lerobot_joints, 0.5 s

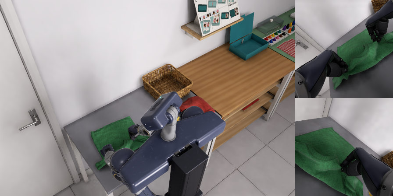R joints 55 -9 -75 110 -12 -66 13, 430 -51 857, 7 11 -99, 99 10 8, 0, tips 9 39 125, 17 50 125, 4 54 127, -13 47 121, -28 49 109. L joints 34 -23 -30 125 9 -62 -18, 387 132 884, 15 -15 -98, -97 15 -17, 0, tips 14 -42 125, 21 -52 126, 3 -50 126, -13 -47 122, -28 -49 109. Torso joints 618. Base. Camera -496 506 2389, 55 -41 -73, -60 -80 0
{"right_j1.pos": 54.8, "right_j2.pos": -8.9, "right_j3.pos": -74.6, "right_j4.pos": 110.1, "right_j5.pos": -11.9, "right_j6.pos": -65.6, "right_j7.pos": 13.1, "right_grip.pos": 0, "right_thumb_x.pos": 8.8, "right_thumb_y.pos": 39.3, "right_thumb_z.pos": 124.8, "right_index_x.pos": 17.3, "right_index_y.pos": 50.2, "right_index_z.pos": 125.3, "right_middle_x.pos": 3.7, "right_middle_y.pos": 53.6, "right_middle_z.pos": 126.6, "right_ring_x.pos": -12.7, "right_ring_y.pos": 46.9, "right_ring_z.pos": 121.3, "right_little_x.pos": -28.0, "right_little_y.pos": 49.4, "right_little_z.pos": 109.3, "left_j1.pos": 34.3, "left_j2.pos": -22.5, "left_j3.pos": -30.4, "left_j4.pos": 125.2, "left_j5.pos": 9.1, "left_j6.pos": -62.1, "left_j7.pos": -18.2, "left_grip.pos": 0, "left_thumb_x.pos": 14.5, "left_thumb_y.pos": -41.7, "left_thumb_z.pos": 125.1, "left_index_x.pos": 21.3, "left_index_y.pos": -52.0, "left_index_z.pos": 126.2, "left_middle_x.pos": 2.8, "left_middle_y.pos": -50.5, "left_middle_z.pos": 125.6, "left_ring_x.pos": -12.8, "left_ring_y.pos": -47.2, "left_ring_z.pos": 121.8, "left_little_x.pos": -27.8, "left_little_y.pos": -49.0, "left_little_z.pos": 108.9, "t1.pos": 618.2, "forward.pos": 0.0, "left.pos": 0.0, "turn_left.pos": 0.0}

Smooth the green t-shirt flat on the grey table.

{"right_j1.pos": 54.5, "right_j2.pos": -3.3, "right_j3.pos": -74.0, "right_j4.pos": 116.2, "right_j5.pos": -2.9, "right_j6.pos": -69.1, "right_j7.pos": 7.7, "right_grip.pos": 0, "right_thumb_x.pos": 16.8, "right_thumb_y.pos": 64.7, "right_thumb_z.pos": 114.9, "right_index_x.pos": 19.9, "right_index_y.pos": 36.0, "right_index_z.pos": 119.2, "right_middle_x.pos": 5.0, "right_middle_y.pos": 43.6, "right_middle_z.pos": 122.2, "right_ring_x.pos": -12.7, "right_ring_y.pos": 46.6, "right_ring_z.pos": 121.1, "right_little_x.pos": -27.9, "right_little_y.pos": 50.1, "right_little_z.pos": 109.3, "left_j1.pos": 35.6, "left_j2.pos": -16.4, "left_j3.pos": -38.7, "left_j4.pos": 126.1, "left_j5.pos": -0.5, "left_j6.pos": -65.8, "left_j7.pos": -4.4, "left_grip.pos": 0, "left_thumb_x.pos": 17.2, "left_thumb_y.pos": -66.1, "left_thumb_z.pos": 114.9, "left_index_x.pos": 19.6, "left_index_y.pos": -37.0, "left_index_z.pos": 120.2, "left_middle_x.pos": 4.1, "left_middle_y.pos": -43.7, "left_middle_z.pos": 122.0, "left_ring_x.pos": -12.7, "left_ring_y.pos": -47.8, "left_ring_z.pos": 121.6, "left_little_x.pos": -27.5, "left_little_y.pos": -49.4, "left_little_z.pos": 108.7, "t1.pos": 618.2, "forward.pos": -0.1, "left.pos": -0.2, "turn_left.pos": 0.0}
